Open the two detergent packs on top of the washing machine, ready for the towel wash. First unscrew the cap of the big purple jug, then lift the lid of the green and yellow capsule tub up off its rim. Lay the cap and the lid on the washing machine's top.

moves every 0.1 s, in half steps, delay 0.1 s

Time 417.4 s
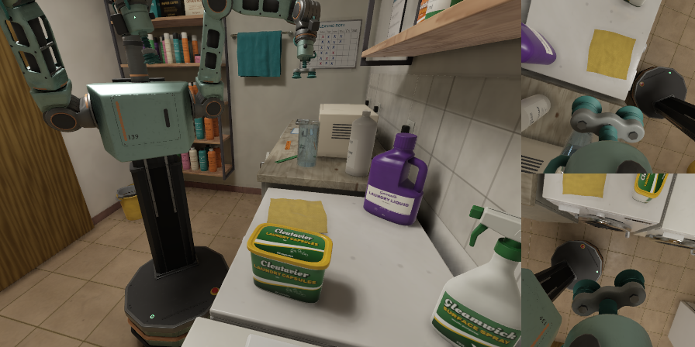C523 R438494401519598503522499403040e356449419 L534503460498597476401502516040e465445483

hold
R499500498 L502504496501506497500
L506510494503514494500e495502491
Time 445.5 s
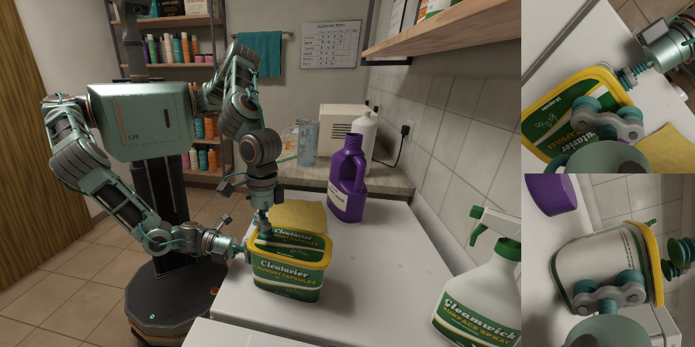C523 R496601366594498466498400500040e391550386 L499582363501600498466502594040e483497434

R503498498500500500500 L497524499505500501500
L500520500
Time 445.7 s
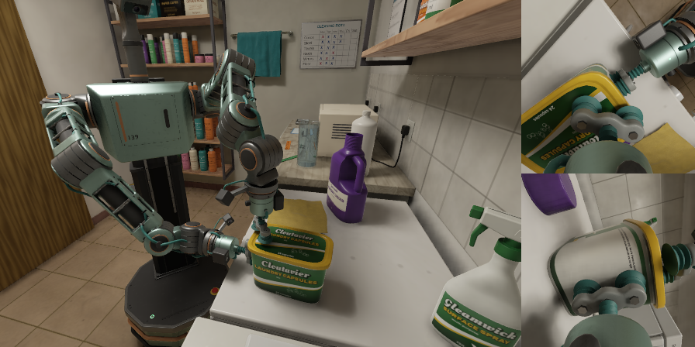C523 R496601366594498466498400500000e391550387 L498584363500600500466500594040e481500432

L501518502
hold
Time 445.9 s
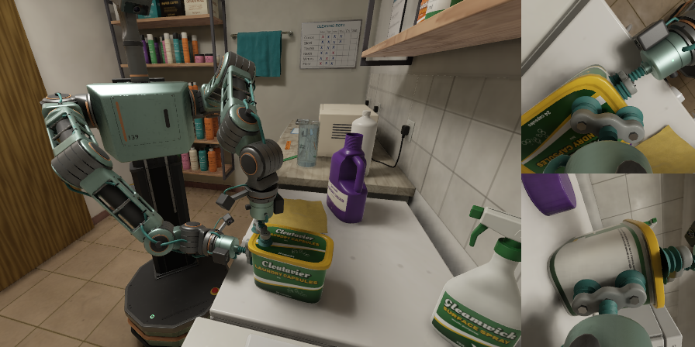C523 R496601366594498466498400500000e391550387 L498586363500600500466500594040e482501432

hold
L501502502500500500460
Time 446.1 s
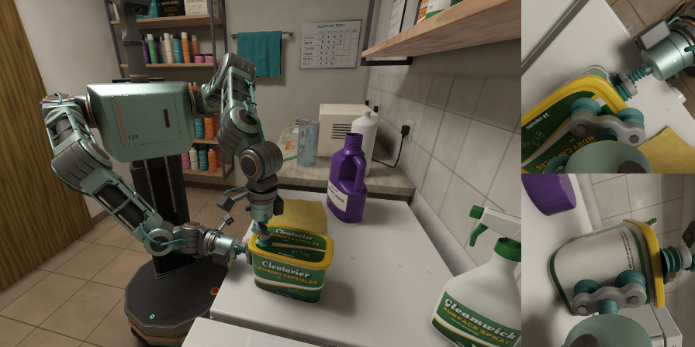C523 R496601366594498466498400500000e391550387 L498586363500600500466500594040e482502432

hold
hold
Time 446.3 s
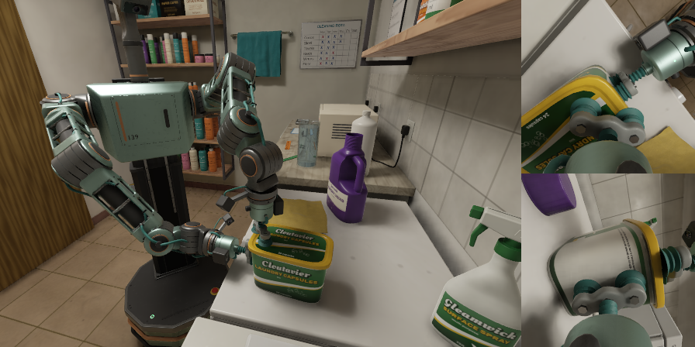C523 R496601366594498466498400500000e391550387 L498586363500600500466500594000e482502432

hold
hold
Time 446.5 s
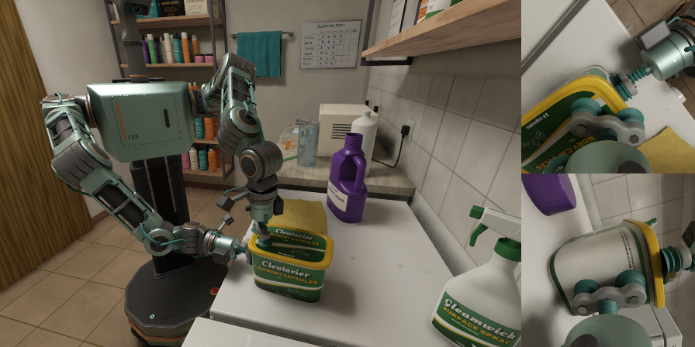C523 R496601366594498466498400500000e391550387 L498586363500600500466500594000e482502432

hold
hold
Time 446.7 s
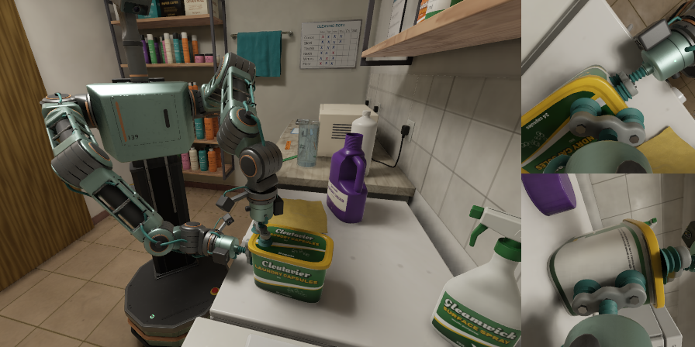C523 R496601366594498466498400500000e391550387 L498586363500600500466500594000e482501432

L500498500
L500494500
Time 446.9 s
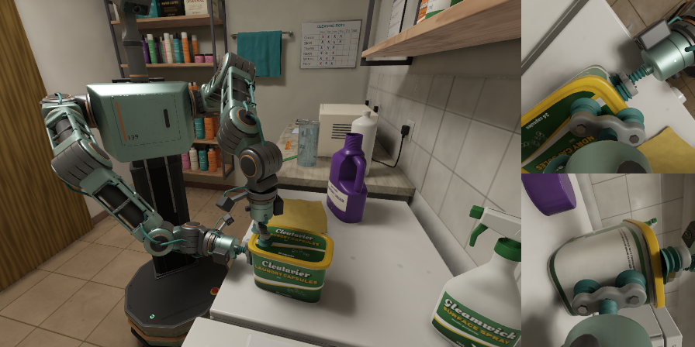C523 R496601366594498466498400500000e391550386 L498586363500600500466500594000e482502432

R500500500 L500488500
L500482500
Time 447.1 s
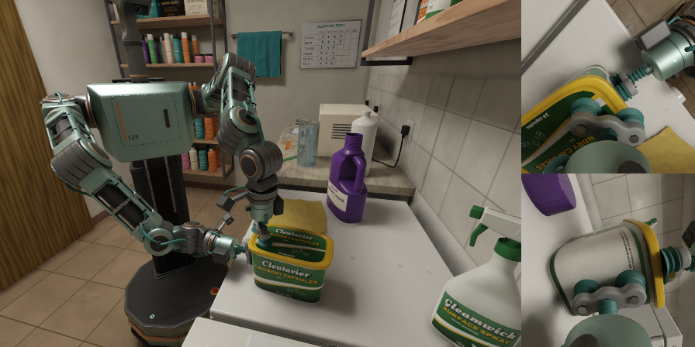C523 R496601366594499466499400500000e391550386 L498586363500600501465499594000e482501432

L500478500
L500474500
